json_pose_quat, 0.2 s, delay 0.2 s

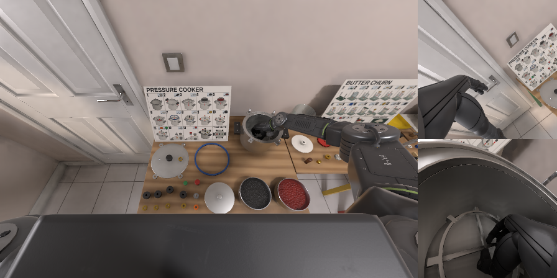R 550 -271 25, -22 0 -98, 78 61 -17, 5, tips 14 26 90, 15 49 91, 5 38 53, -8 36 47, -18 35 43. L 304 442 543, 0 0 -100, -100 0 0, 81, tips 13 11 103, 20 -89 104, 5 -90 105, -9 -33 56, -18 -32 51. Base. Head 0 58. Camera 122 0 695, 53 0 -85, 0 -100 0
{"right": {"position": [0.550, -0.271, 0.025], "rotation": [0.098, -0.442, -0.891, 0.047], "gripper": 0.005, "thumb": [0.014, 0.026, 0.090], "index": [0.015, 0.049, 0.091], "middle": [0.005, 0.038, 0.053], "ring": [-0.008, 0.036, 0.047], "little": [-0.018, 0.035, 0.043]}, "left": {"position": [0.304, 0.442, 0.543], "rotation": [0.001, 0.707, -0.707, 0.000], "gripper": 0.081, "thumb": [0.013, 0.011, 0.103], "index": [0.020, -0.089, 0.104], "middle": [0.005, -0.090, 0.105], "ring": [-0.009, -0.033, 0.056], "little": [-0.018, -0.032, 0.051]}, "base": [0.000, 0.000, 0.000], "head": [-0.001, 1.012]}

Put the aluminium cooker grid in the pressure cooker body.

{"right": {"position": [0.550, -0.271, 0.016], "rotation": [0.099, -0.446, -0.889, 0.047], "gripper": 0.000, "thumb": [0.015, 0.036, 0.085], "index": [0.017, 0.040, 0.086], "ring": [-0.009, 0.036, 0.047]}, "left": {"thumb": [0.013, 0.010, 0.103]}}
